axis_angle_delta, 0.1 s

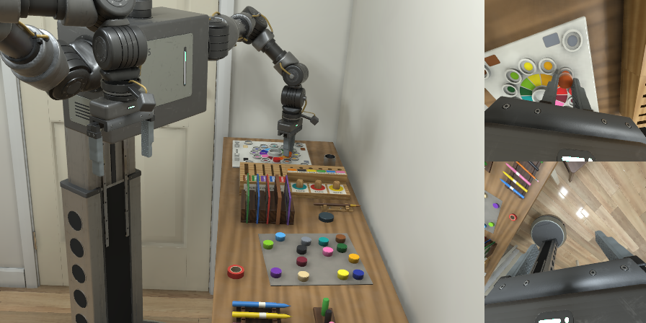R 361 -348 406, 0 0 -100, 0 -100 0, 110. L 117 672 50, 0 0 -100, 12 -99 0, 26. Base. Camera 1106 -1029 833, -53 75 -39, 81 59 5

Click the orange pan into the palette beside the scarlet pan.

right position: 0.0 0.0 0.0
left position: 0.0 -0.1 -0.4; gripper: 0.0
